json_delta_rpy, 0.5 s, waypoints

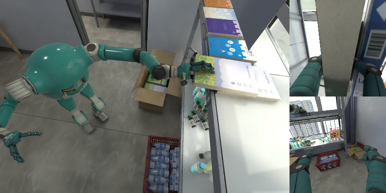R 331 -387 768, 91 41 -7, 40 -91 -8, 126, tips 0 -75 146, 12 74 147, -12 74 147. L 826 424 1126, 80 57 21, 17 12 -98, 19, tips 0 32 145, 12 -4 145, -12 -4 145. Base. Camera 926 -116 1592, -38 41 -83, 72 70 2

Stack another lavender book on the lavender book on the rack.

{"right": {"position": {"x": -0.2, "y": 0.0, "z": 0.4}, "rotation": {"roll": 0.0, "pitch": 0.1, "yaw": -0.1}}, "left": {"position": {"x": -1.4, "y": 1.4, "z": -4.0}, "rotation": {"roll": -0.9, "pitch": 1.7, "yaw": -0.1}, "grip": 0.21, "thumb": {"thumb_x": 0.0, "thumb_y": 4.6, "thumb_z": 0.1}, "index": {"index_x": 0.0, "index_y": -4.2, "index_z": 0.3}, "middle": {"middle_x": 0.0, "middle_y": -4.6, "middle_z": 0.2}}, "base": {"forward": 0.0, "left": 0.1, "turn_left": 0.0}}
